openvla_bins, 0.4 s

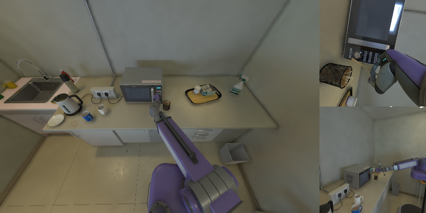R 18 -67 964, 66 -12 74, -58 -72 39, 0, tips 17 39 104, 20 52 102, 7 33 75, -8 29 68, -17 30 60. Base. Camera 879, 0 -62 -78

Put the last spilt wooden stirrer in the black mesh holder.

175 105 156 134 160 96 0 128 128 128 128 128 128 128 128 128 128 128 128 128 128 128 128 128 128
